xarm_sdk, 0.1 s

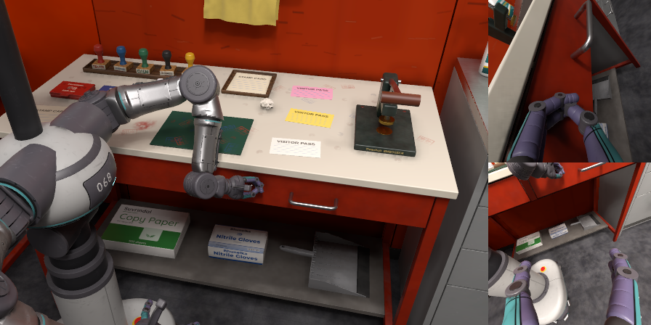R 303 -165 52, 14 85 -51, 96 -25 -14, 83, tips 0 -50 96, 8 49 97, -8 49 97. L 391 234 51, 71 58 -41, 1 -58 -81, 0, tips 0 -11 92, 8 4 89, -8 4 89. Camera 541 -629 757, -18 79 -58, 98 22 0
right.set_servo_cartesian([302.7, -165.0, 52.1, -164.5, -57.8, 62.5])
right.set_gripper_position(850)
right.move_thumb(0.0, -49.8, 96.1)
right.move_index(7.6, 49.0, 96.9)
right.move_middle(-7.6, 49.0, 96.9)
left.set_servo_cartesian([391.5, 233.9, 50.9, -116.6, -24.8, -38.8])
left.set_gripper_position(0)
left.move_thumb(0.0, -11.4, 91.7)
left.move_index(7.6, 3.9, 89.1)
left.move_middle(-7.6, 4.3, 89.3)

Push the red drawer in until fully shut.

right.set_servo_cartesian([303.1, -163.7, 52.2, -164.6, -57.7, 62.4])
left.set_servo_cartesian([387.1, 206.6, 63.0, -117.1, -25.2, -38.6])
left.set_gripper_position(399)
left.move_thumb(0.0, 26.3, 102.1)
left.move_index(7.6, -27.7, 92.2)
left.move_middle(-7.6, -27.8, 92.5)
